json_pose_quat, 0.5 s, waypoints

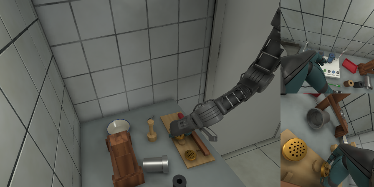R 440 -299 30, -22 -43 -87, 95 -29 -9, 25, tips 15 19 124, 15 74 125, 6 44 69, -10 40 62. L 526 249 382, -10 -67 -74, -88 -29 38, 96, tips 15 12 123, 21 -106 124, 4 -106 125, -13 -107 122. Base. Camera 713 205 648, -19 -81 -55, -95 29 -10
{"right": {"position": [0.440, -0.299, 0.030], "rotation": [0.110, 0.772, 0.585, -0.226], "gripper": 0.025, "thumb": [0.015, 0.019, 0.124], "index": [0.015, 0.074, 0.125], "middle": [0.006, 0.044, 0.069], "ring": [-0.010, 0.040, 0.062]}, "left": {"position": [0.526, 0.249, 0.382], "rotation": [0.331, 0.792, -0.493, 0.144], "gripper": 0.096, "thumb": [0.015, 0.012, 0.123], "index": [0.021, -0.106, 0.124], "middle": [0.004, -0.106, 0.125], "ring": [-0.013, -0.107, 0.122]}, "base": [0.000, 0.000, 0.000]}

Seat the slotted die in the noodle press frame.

{"right": {"position": [0.475, -0.295, 0.065], "rotation": [0.163, 0.692, 0.673, -0.205], "gripper": 0.011, "thumb": [0.016, 0.036, 0.120], "index": [0.017, 0.057, 0.121], "middle": [0.006, 0.044, 0.065], "ring": [-0.010, 0.041, 0.058]}, "base": [0.000, 0.001, 0.000]}
